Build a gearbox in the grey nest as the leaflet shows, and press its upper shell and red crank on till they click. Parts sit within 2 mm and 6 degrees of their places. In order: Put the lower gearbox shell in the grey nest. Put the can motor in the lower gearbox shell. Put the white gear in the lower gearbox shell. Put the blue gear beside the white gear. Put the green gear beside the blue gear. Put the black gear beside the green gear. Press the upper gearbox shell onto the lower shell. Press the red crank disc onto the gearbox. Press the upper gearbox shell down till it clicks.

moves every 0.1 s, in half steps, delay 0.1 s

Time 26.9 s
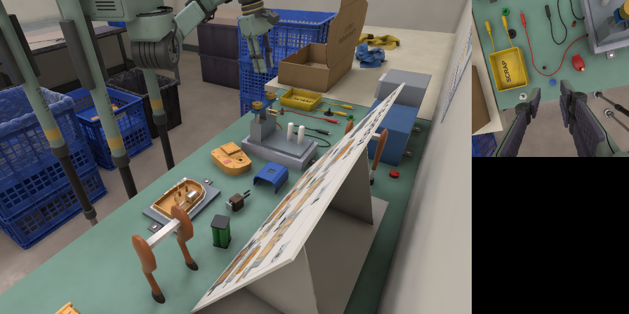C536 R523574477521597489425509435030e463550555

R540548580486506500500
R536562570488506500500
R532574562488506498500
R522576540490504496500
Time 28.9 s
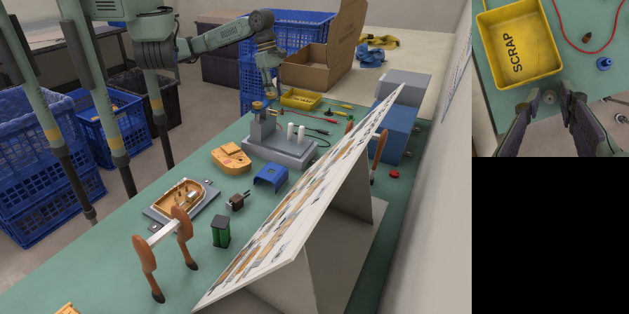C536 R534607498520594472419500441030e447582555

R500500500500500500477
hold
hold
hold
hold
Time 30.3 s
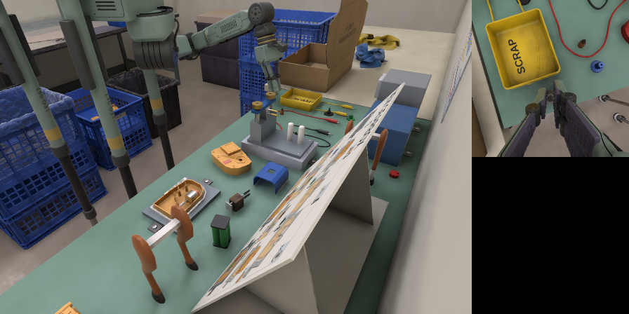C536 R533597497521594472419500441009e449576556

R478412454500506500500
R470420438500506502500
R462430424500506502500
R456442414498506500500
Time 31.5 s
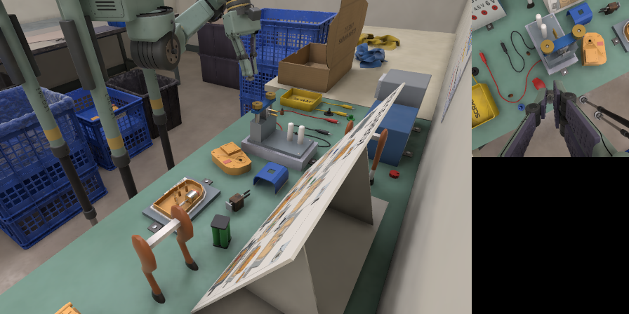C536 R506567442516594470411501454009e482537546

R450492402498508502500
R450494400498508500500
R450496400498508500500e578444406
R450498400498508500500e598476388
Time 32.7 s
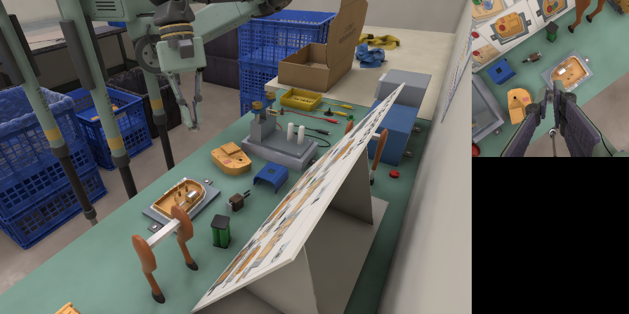C536 R473571378510594468405500469009e525525465

R460560418498506500500e496520398
R466574432498506500500e492522418
R476578454498504500500
R488576472498504500500
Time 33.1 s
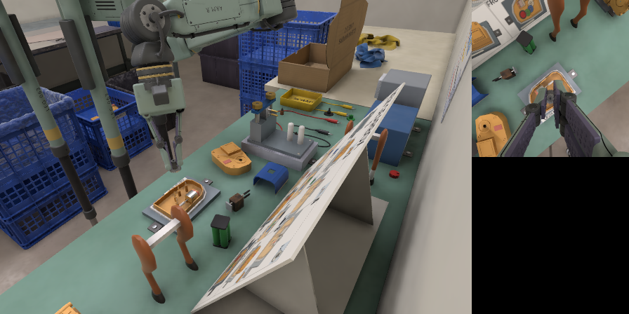C536 R465586363510594468404500472009e524530446

R496560486
R500538498
R500518502
hold
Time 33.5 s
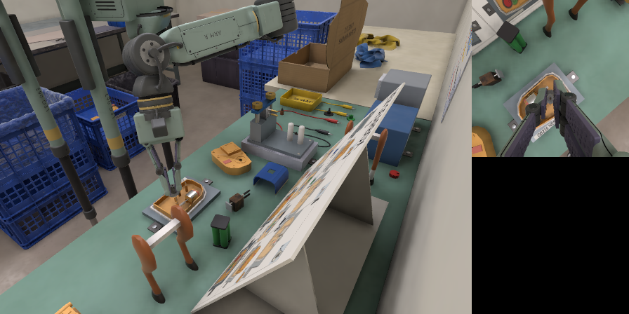C536 R465595361509594467404500473009e524534444

hold
R502510500500502500500
R502518500
R502522500
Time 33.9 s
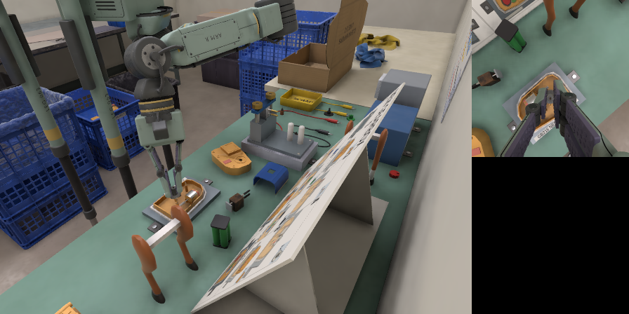C536 R465597361509594467403500474009e525535444

R500520500
R500518500
R500518500
R500512500
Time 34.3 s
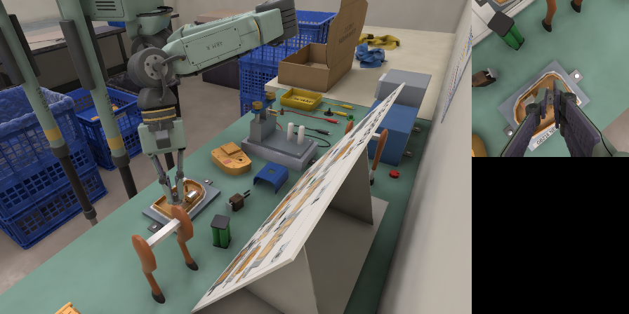C536 R465602361509594467403500474009e525537443

hold
hold
R500502500500500500507
hold
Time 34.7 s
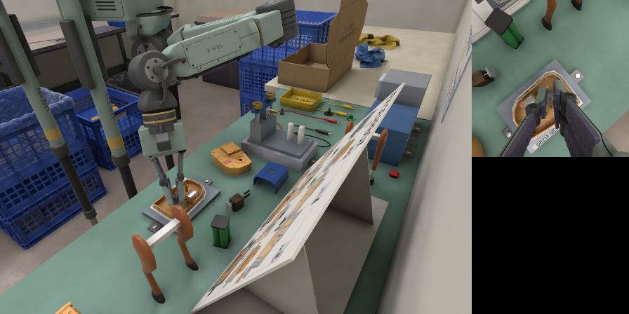C536 R465602361509594467403500474010e525537443

R500500500
hold
hold
hold
R500476500
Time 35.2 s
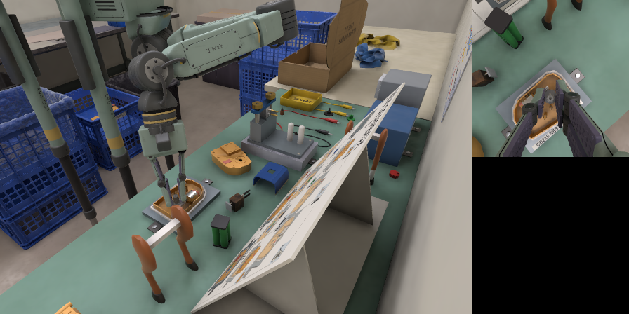C536 R465602361509594467403500474016e525537443

R500450502500500500514
R506428512502500502500
R514418526504500504500
R526416548506500502500
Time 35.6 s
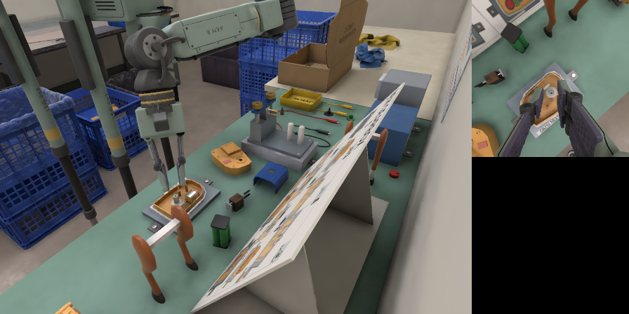C536 R466588364508594468403499474029e525531448

R534428566506500500500e508484574
R542446580508500498500e512498586
R546460588508500498500
R548470594508500496500
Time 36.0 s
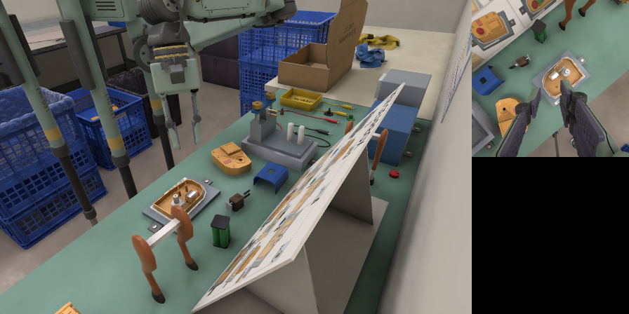C536 R475574381508596472403501474030e526529467

R550478596508500492500
R552486598508500490500
R552490598508500490500e488524602
R550494598508498490500e482530598
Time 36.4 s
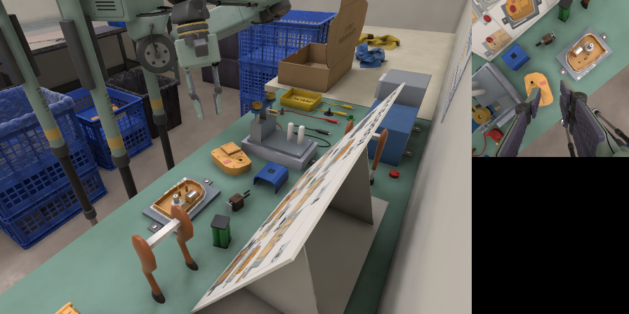C536 R486570402514596476404508475030e525533490

R552496598508498490500e464516610
R552498598510500490500e446500622
R552500598510500492500e428492624
R550502600512498494500e416490622
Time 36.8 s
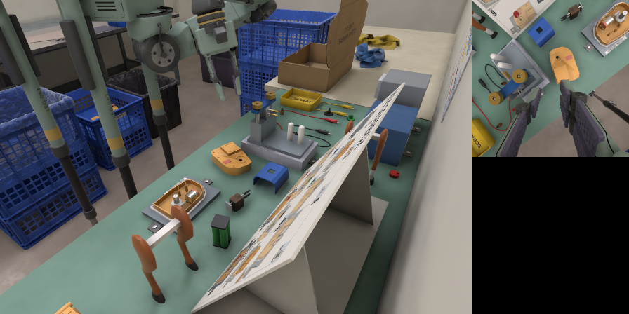C536 R497570423521596482404516475030e513535516

R550506600512498494500e414502608
R550510598508500498500e410522600
R550514596504500504500e404532592
R548520596500500510500e396534584
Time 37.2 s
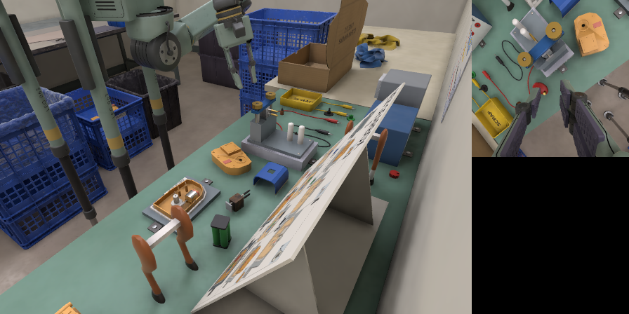C536 R508572445522597487405518476030e493539539

R546526594496502512500e406556570
R544536588492504512500e418576556
R542548582490502512500e416564546
R540564576488502510500e422562534
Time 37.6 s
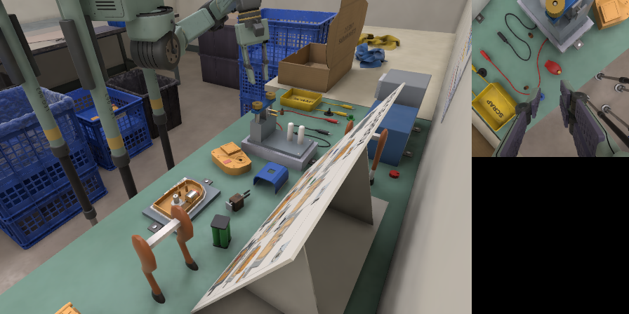C536 R517580464512597480403507477030e473553552

R534576564488502508500
R522580542490502504500
R512580524492502502500
R506558510496500502500
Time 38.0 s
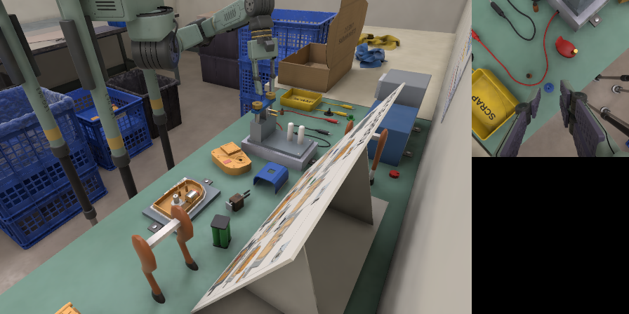C536 R522597475507596472402501479030e461570555

R502540502
R502520500
hold
hold
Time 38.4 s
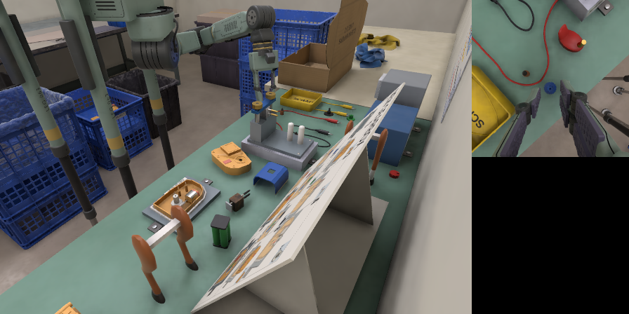C536 R523602475507596471402500478030e460573555

hold
R500512500
R500526500
R500526500
R500520500
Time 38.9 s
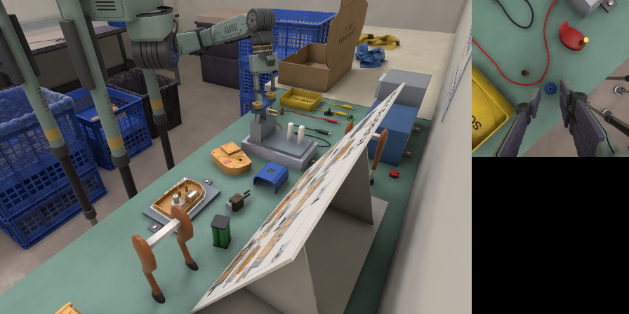C536 R523606475506596471402500478030e459575555

R498514500
R500508500
hold
hold
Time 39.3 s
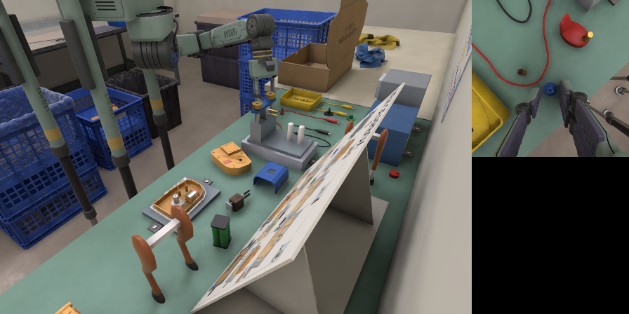C536 R523608475507596471402500478030e458577554

R500500500500500500477
hold
hold
hold
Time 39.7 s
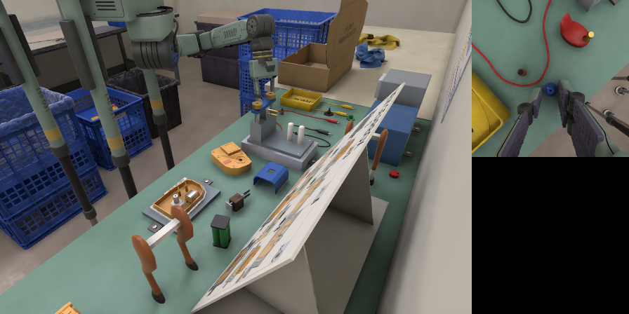C536 R523608475507596471402500478018e458577554

hold
hold
hold
hold
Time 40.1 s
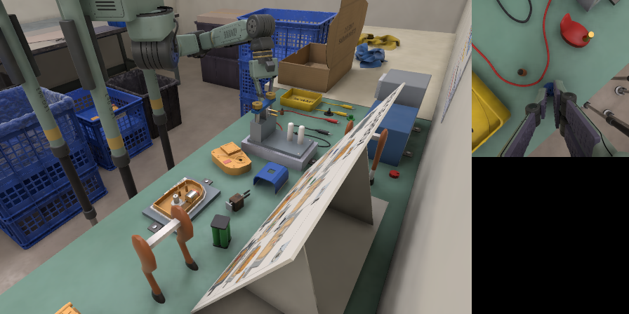C536 R523608475507596471402500478009e458577554

R498476498
R498452496500502500500
R492432484500506500500
R482422468500506502500
